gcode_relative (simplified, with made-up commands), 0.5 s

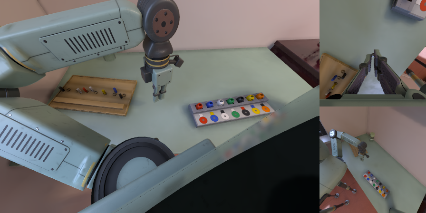R 454 -142 103, 1 1 -100, -100 -2 -1, 6. Base. Head -27 57. Camera 218 -31 428, 48 -24 -84, -45 -89 0

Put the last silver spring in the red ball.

G91 G1 X-59.2 Y-99.0 Z-3.8 A0.0 B-0.1 C-10.5 S4.5
